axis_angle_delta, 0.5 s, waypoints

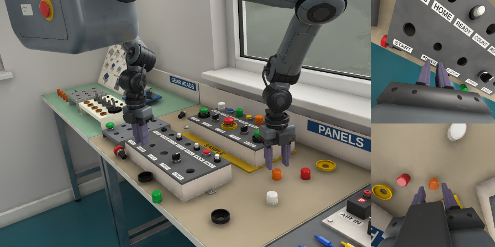R 399 -303 51, -1 0 -100, -82 57 0, 43. L 223 110 99, 0 0 -100, 9 -100 0, 18. Base. Camera -474 -803 601, 66 66 -37, 67 -73 -10

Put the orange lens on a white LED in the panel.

right position: -0.1 0.1 -2.0; rotation: -0.12 -0.83 0.55 0.6
left position: 0.0 0.0 -0.1; rotation: -0.39 0.32 0.86 0.2
